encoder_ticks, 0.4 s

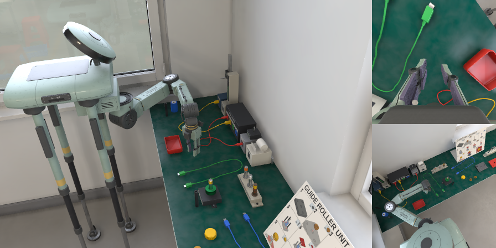R joints -41 95 80 130 -100 -94 50, 556 -151 75, 0 0 -100, -65 76 0, 34. Torso joints 612. Base. Camera 322 -1508 1175, 12 82 -56, 98 -19 -6
1586,3134,2961,3525,907,976,2614,34,612,0,0,2048

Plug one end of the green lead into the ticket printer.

1736,3129,2972,3553,916,990,2749,34,612,0,0,2048
